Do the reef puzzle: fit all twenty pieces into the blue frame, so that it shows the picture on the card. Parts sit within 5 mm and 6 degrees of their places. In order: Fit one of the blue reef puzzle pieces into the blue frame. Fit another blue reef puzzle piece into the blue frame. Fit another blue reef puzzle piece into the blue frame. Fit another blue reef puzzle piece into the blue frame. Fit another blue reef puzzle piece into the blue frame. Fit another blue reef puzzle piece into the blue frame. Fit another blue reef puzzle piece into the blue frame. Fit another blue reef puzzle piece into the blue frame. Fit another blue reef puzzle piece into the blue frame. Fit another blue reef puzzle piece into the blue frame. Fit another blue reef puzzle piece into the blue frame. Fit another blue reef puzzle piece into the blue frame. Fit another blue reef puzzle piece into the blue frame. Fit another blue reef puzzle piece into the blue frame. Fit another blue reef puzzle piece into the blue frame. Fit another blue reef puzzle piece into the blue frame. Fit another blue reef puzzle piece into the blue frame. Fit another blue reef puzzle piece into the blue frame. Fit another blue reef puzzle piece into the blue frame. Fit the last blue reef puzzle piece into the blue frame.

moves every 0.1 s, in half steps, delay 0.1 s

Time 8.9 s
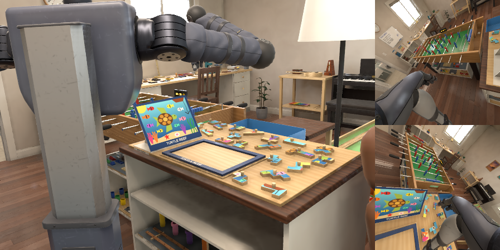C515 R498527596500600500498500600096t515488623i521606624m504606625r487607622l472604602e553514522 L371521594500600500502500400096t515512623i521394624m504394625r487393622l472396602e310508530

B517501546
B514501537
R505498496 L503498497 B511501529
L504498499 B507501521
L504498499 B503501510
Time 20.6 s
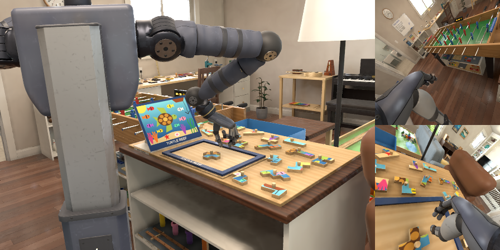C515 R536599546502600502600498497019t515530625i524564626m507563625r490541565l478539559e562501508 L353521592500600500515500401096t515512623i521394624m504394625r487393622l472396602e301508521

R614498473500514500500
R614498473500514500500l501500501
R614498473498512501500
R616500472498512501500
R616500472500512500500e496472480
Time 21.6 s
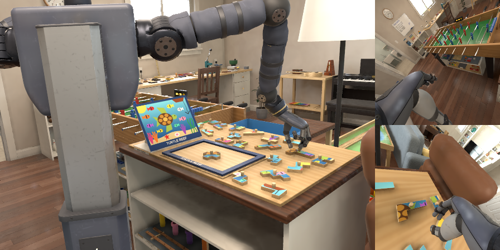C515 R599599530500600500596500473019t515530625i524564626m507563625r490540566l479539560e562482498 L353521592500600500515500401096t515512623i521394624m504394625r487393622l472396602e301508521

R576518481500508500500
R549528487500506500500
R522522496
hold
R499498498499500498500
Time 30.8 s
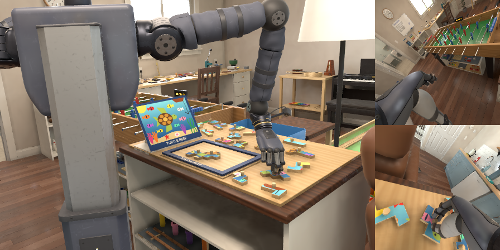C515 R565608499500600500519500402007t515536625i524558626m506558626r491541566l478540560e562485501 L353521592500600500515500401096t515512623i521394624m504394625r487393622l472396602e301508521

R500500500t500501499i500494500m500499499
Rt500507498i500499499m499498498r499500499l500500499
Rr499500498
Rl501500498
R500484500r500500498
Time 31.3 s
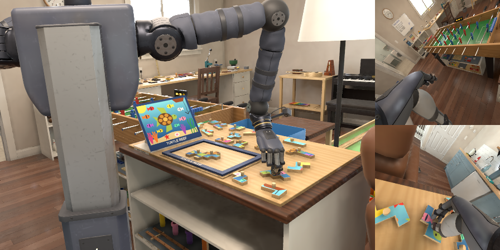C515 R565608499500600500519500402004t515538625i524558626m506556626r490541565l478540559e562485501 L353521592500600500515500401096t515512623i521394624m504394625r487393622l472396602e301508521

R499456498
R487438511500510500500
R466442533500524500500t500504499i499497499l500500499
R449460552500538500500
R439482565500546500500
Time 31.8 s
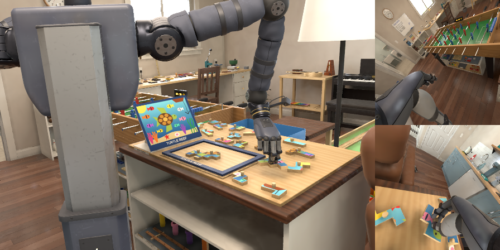C515 R560596504501600500507500400004t515539625i524558626m506557626r490541563l479540557e561477498 L353521592500600500515500401096t515512623i521394624m504394625r487393622l472396602e301508521

R434496569501548502500
R435502570501550502500
R434502569500550500500
R434500567500550500500
R434500567500550500500
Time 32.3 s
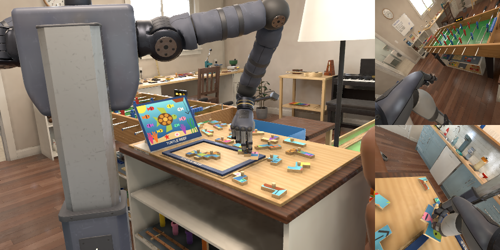C515 R542595523500600499462500408004t515538625i524558626m506556626r490540563l479540557e562487502 L353521592500600500515500401096t515512623i521394624m504394625r487393622l472396602e301508521

R434500569501550502500
R437504565501546502500
R443508559500542500500
R459520544502532499500
R478532521502516499500
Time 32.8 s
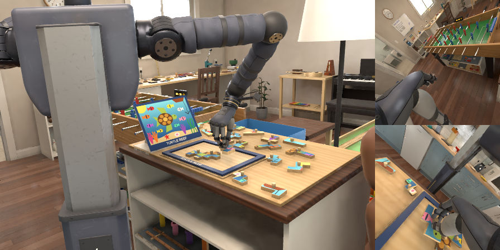C515 R526596540500600499427499432004t515538625i524558626m506556626r490540563l479540557e562497507 L353521592500600500515500401096t515512623i521394624m504394625r487393622l472396602e301508521

R493532505500506500500
R500516500
hold
hold
hold
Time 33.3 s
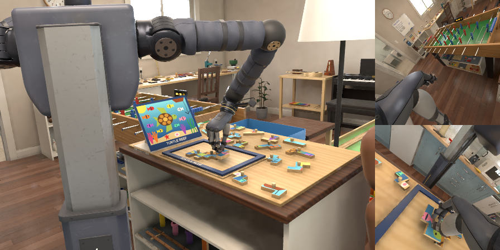C515 R524601542500600499423499436004t515538625i524558626m506556626r490540563l479540557e562500508 L353521592500600500515500401096t515512623i521394624m504394625r487393622l472396602e301508521

R502502499503502501500
R504506500504506500500
R506508500504506499500
R504510499
R501510497
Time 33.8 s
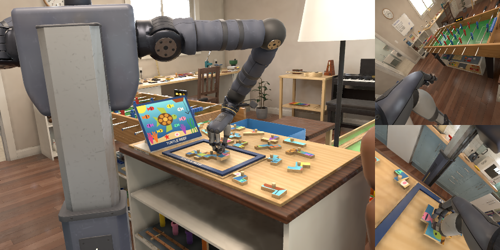C515 R525602542500600501421501438004t515538625i524558626m506556626r490540563l479540557e562499508 L353521592500600500515500401096t515512623i521394624m504394625r487393622l472396602e301508521

R500510500
R500510500
R498510501
R498510501502498499500
R498510501
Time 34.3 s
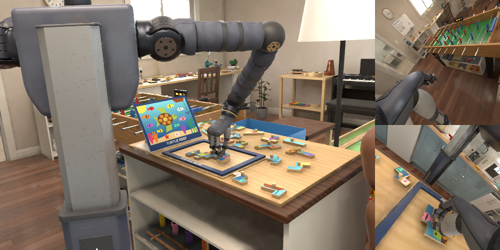C515 R525606542500600502422502438004t515538625i524558626m506556626r490540563l479540557e562501509 L353521592500600500515500401096t515512623i521394624m504394625r487393622l472396602e301508521

R498508501500498500500
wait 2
R500500500t500503499i499498500m500499500
R500498500t500501500i500499500
Rt500499500i500501500m500501500
R500496500t500498500i500503500m500503500
R500484500t500496500i500504500m500504500
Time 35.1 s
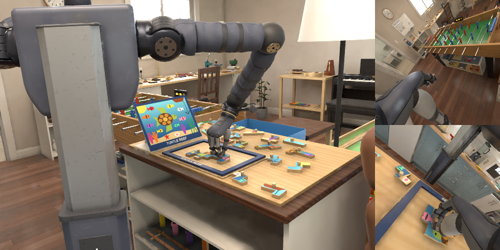C515 R525606542500600502422502437006t515537625i524559626m506557626r490540563l479540557e562501509 L353521592500600500515500401096t515512623i521394624m504394625r487393622l472396602e301508521

R501472504t500493500i500505500m500506500
R513466523t500493500r500500502l500500501
R527468547t500496499i500501499l500500502
R544480575498498501500r500500502
R556494594498496501500
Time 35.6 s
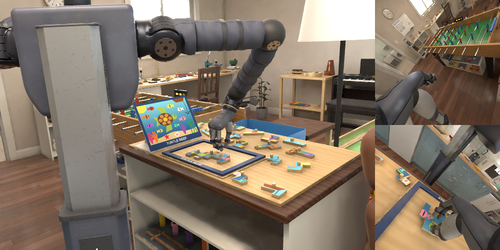C515 R528599547501600502422502437019t515530625i524564626m506563626r490540564l478540558e562500509 L353521592500600500515500401096t515512623i521394624m504394625r487393622l472396602e301508521

R560500603r500500501l501500501
R559500601499498498500e473560562
R556502598499496498500e463560575
R551506592499496498500e453556578
R539520566
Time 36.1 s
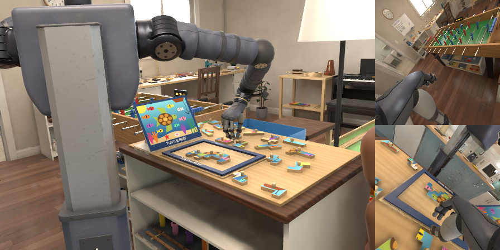C515 R544599573499600501424500435019t515530624i524563625m506564626r490540566l479539559e556515523 L353521592500600500515500401096t515512623i521394624m504394625r487393622l472396602e301508521

R526530544
R512524521
R504508505
hold
hold
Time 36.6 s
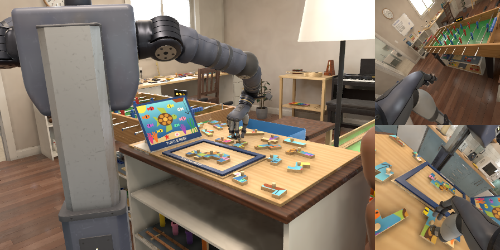C515 R550603584500600500425500434019t515530624i524563625m506564626r490540566l479539559e547524535 L353521592500600500515500401096t515512623i521394624m504394625r487393622l472396602e301508521

R502512499
R504524500t500504500i500497500m501495499
R503524501t500505500m501494499
R500516500i499497501
R499508498t500504500i499496500m500495500
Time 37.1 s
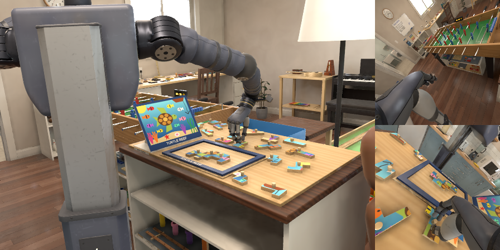C515 R550607584500600500425500434013t515533624i524561625m507560625r490540566l479539559e546526536 L353521592500600500515500401096t515512623i521394624m504394625r487393622l472396602e301508521

R499502498500500500500t500504500i500495500m500496500
R500500500t500504500i500495500m500498500
Rt500499500i500495500m500501500
Rt500502500i500498500m500499500
R500496500t500504499m499497499r500500499l500500499
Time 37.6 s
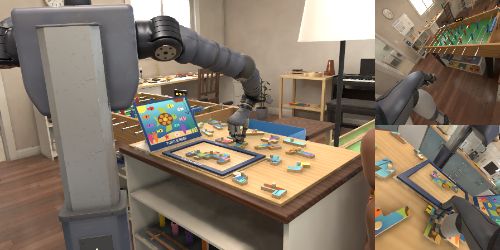C515 R550608584500600500424500434006t515536625i524556626m507557625r490540566l479539559e545526537 L353521592500600500515500401096t515512623i521394624m504394625r487393622l472396602e301508521

R500472500i500500499r500500498
R497446497500496500500l500500498
R487442484500474500500i499499499r500500498
R474452472500450500500
R465470464500434500500
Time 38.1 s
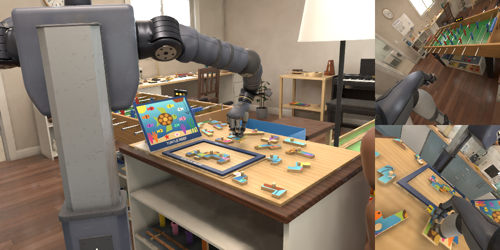C515 R549599583500600501430501428005t515536625i524556625m506556625r490540564l479540558e549521533 L353521592500600500515500401096t515512623i521394624m504394625r487393622l472396602e301508521

R461484461498428501500
R461494460498426501500
R461498460500426500500
R461500460500426500500
R461502460498426501500
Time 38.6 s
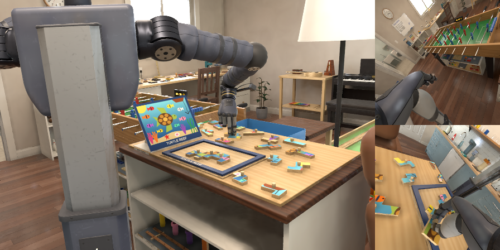C515 R539595572500600501489501401005t515536625i524556625m506556625r490540563l479539557e554516528 L353521592500600500515500401096t515512623i521394624m504394625r487393622l472396602e301508521

R461502460498428501500
R461504460498428501500
R464508463500434500500
R469512469500444500500
R480524482500464500500
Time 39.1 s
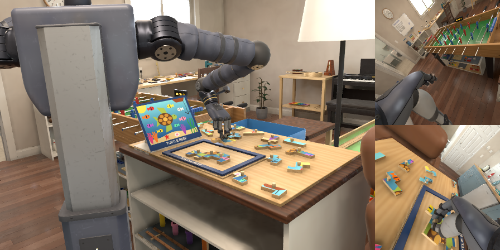C515 R528596561500600501559501419005t515536625i524556625m506556625r490540563l479539557e555516525 L353521592500600500515500401096t515512623i521394624m504394625r487393622l472396602e301508521

R492532490498484501500
R499522496
R500508500
hold
hold
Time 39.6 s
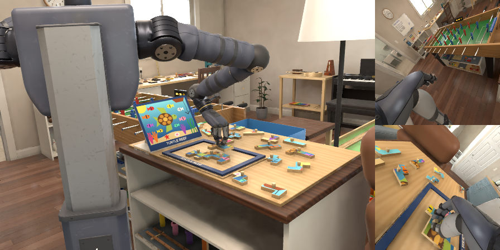C515 R526601559499600500568500427005t515536625i524556625m506556625r490540563l479539557e554518526 L353521592500600500515500401096t515512623i521394624m504394625r487393622l472396602e301508521

R500500500500498500500
R500504504500490500500
R500508506498482501500
R500510504498486501500
R501510502498494501500
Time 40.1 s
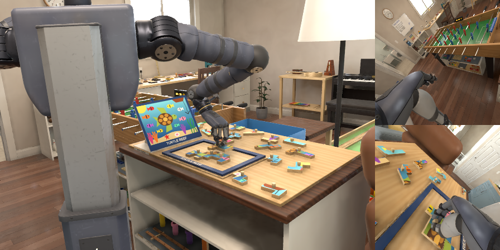C515 R526602560499600499573500432005t515536625i524556625m506556625r490540563l479539557e554518526 L353521592500600500515500401096t515512623i521394624m504394625r487393622l472396602e301508521

R500510500
R500510500
R499510498
R499510498
R499508496
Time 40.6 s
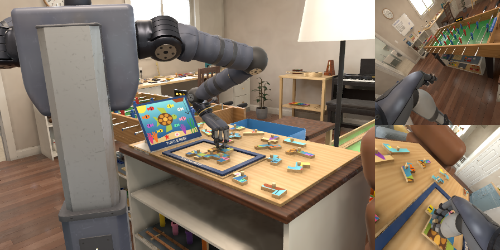C515 R526605560499600498575500434005t515536625i524556625m506556625r490540563l479539557e553520527 L353521592500600500515500401096t515512623i521394624m504394625r487393622l472396602e301508521

R499508496
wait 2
Rt499503499m500499500
R500498500t500501500i500499500
Rt500499500i500501500m500501500
R500496500t500498500i500502500m500502500
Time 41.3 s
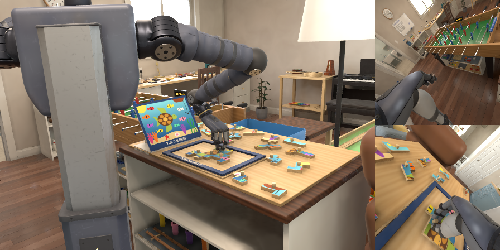C515 R525606559499600498575500434006t515535625i524556625m506556626r490540563l479539557e553520527 L353521592500600500515500401096t515512623i521394624m504394625r487393622l472396602e301508521

R500484500t500497500i500504500m500504500
R505472502500498500500t500496500i500505500m500504500
R524466512500496500500t500495500i500505500m500505500r500500501l500500501
R545468527500496500500t500497500r500500502
R573480544502494499500l500500502
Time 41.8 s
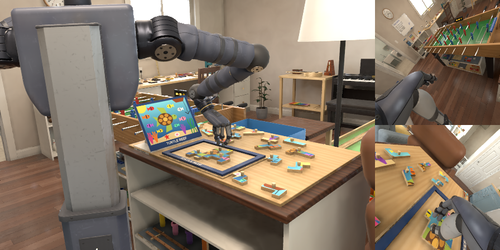C515 R530599562499600498576500435018t515530625i524563625m506562626r490540564l478539558e555516525 L353521592500600500515500401096t515512623i521394624m504394625r487393622l472396602e301508521

R591494557502490499500r500500502
R599498562502490499500
R601500561502490499500
R601500561502490499500e495496515
R599500560501490497500
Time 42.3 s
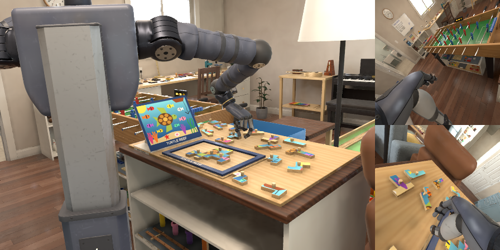C515 R557599578499600499581500442018t515530625i524563625m506563626r490540566l478539559e555514525 L353521592500600500515500401096t515512623i521394624m504394625r487393622l472396602e301508521

R598498563501490497500
R599500562502490499500
R596502559502490499500
R588506554504490499500
R564520542504492499500
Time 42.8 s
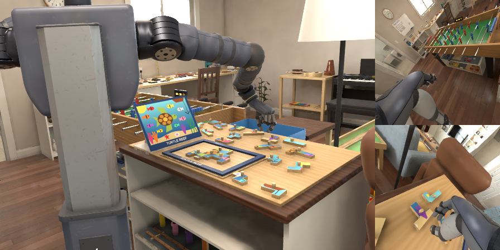C515 R581599593499600499586500449018t515530625i524563625m506563626r490540566l478539559e552516532 L353521592500600500515500401096t515512623i521394624m504394625r487393622l472396602e301508521

R541530527501496497500
R518522512
R504508505501498497500
hold
hold
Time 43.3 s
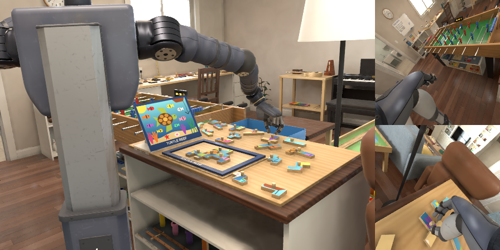C515 R589603598500600500587500452018t515530625i524563625m506563626r490540566l478539559e546522539 L353521592500600500515500401096t515512623i521394624m504394625r487393622l472396602e301508521

R496514500
R496526500t500506500i500496500m500495500
R496526501t500507500i500495500
R500516500t500507500i500495500m500494500
Rt500507500i500495500m500494500
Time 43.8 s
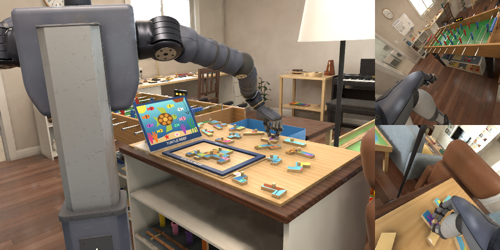C515 R588608598500600500588500452009t515535625i524559625m506559626r490540566l478539559e544524540 L353521592500600500515500401096t515512623i521394624m504394625r487393622l472396602e301508521

Rt500506499i500495500m500494499
R500500500t500504499i500499500m500498499
Rt500505498i499498499r500500499l501500499
R500496500r500500498
R500470500r500500497l500500498
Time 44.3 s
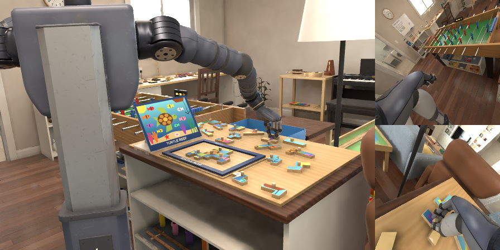C515 R588608598500600500588500452004t515538625i524558626m506556626r490540565l479539559e544524540 L353521592500600500515500401096t515512623i521394624m504394625r487393622l472396602e301508521

R496444495m500498499
R473438474
R447448452
R427468434
R415490426
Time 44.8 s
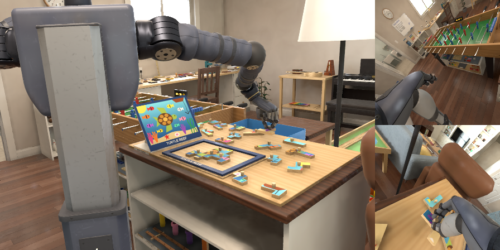C515 R580595591501600501588500452004t515538625i524558626m506556626r490540563l478539557e552515531 L353521592500600500515500401096t515512623i521394624m504394625r487393622l472396602e301508521

R411500421499502503500
R411502421
R411502421498502501500
R411502421
R411502421
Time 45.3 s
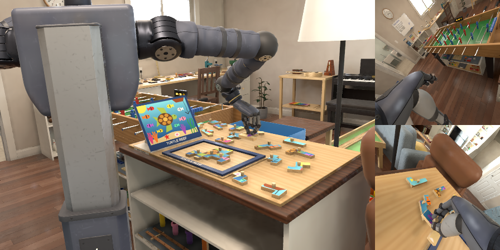C515 R554595568501600501587500451004t515538625i524558626m506556626r490540563l478539557e559507517 L353521592500600500515500401096t515512623i521394624m504394625r487393622l472396602e301508521

R410502419
R410502419
R409502422
R409502422498502501500
R412504423
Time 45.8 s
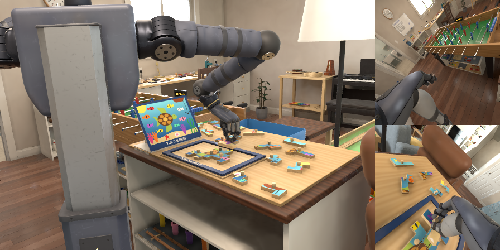C515 R530595546501600501587499450004t515538625i524558626m506556626r490540563l478539557e560508516 L353521592500600500515500401096t515512623i521394624m504394625r487393622l472396602e301508521

R418508429
R428512438e485534527
R454526460
R480536482
R495528493
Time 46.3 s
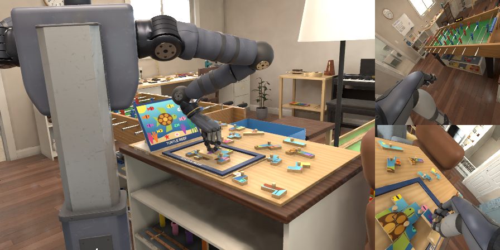C515 R515600533501600500587499450004t515538625i524558626m506556626r490540563l478539557e556517521 L353521592500600500515500401096t515512623i521394624m504394625r487393622l472396602e301508521

hold
hold
R500500500
hold
R497504503499504498500
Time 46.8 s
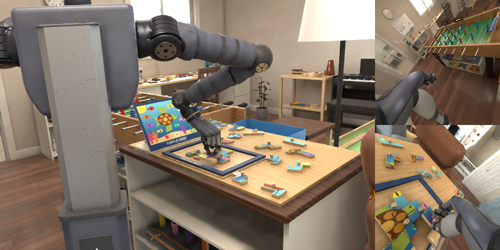C515 R515601533501600500587499450004t515538625i524558626m506556626r490540563l478539557e556518522 L353521592500600500515500401096t515512623i521394624m504394625r487393622l472396602e301508521

R496506506497508497500
R498508505497506497500
R499510503
R499512498
R499512498
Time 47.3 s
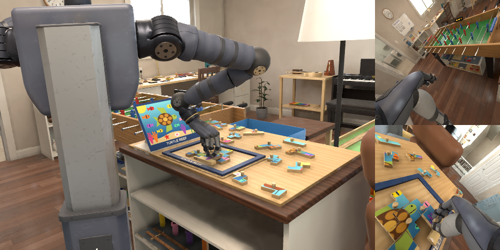C515 R514603534502600498585497447004t515538625i524558626m506556626r490540563l478539557e554520523 L353521592500600500515500401096t515512623i521394624m504394625r487393622l472396602e301508521

R500510500
R502510499
R502510499
R502508499
R499506498
